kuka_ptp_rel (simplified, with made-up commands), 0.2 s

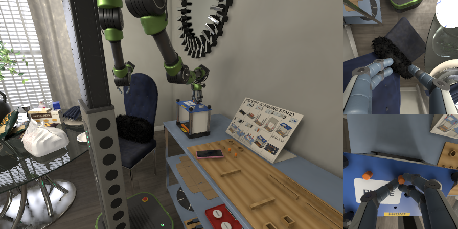R joints -23 32 62 31 -80 112, 612 52 228, -1 -11 -99, -2 -99 11, 0, tips 0 -11 145, 12 12 147, -12 1 143. L joints 59 12 95 -42 -109 -94, 248 639 253, 0 0 -100, -93 37 0, 32, tips 0 25 145, 12 -25 146, -12 -25 147. Torso joints 831. Base. Camera -256 -867 582, 53 77 -34, 82 -57 -2

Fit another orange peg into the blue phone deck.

R: PTP_REL {A1 0.01, A2 0.06, A3 -0.35, A4 0.03, A5 0.24, A6 -0.16}
R: GRIP(0.0)
L: GRIP(32.6)
